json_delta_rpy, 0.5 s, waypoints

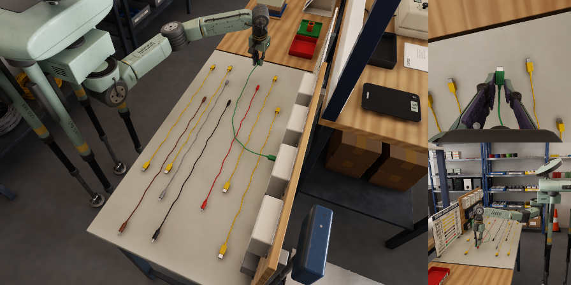R 665 540 894, 5 20 -98, 98 -21 0, 17. Base. Camera 882 -548 1664, -23 56 -79, 92 38 0

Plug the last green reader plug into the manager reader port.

{"arm": {"position": {"x": 25.0, "y": -100.1, "z": 49.3}, "rotation": {"roll": 0.0, "pitch": 0.1, "yaw": -18.0}, "grip": 0.00}}
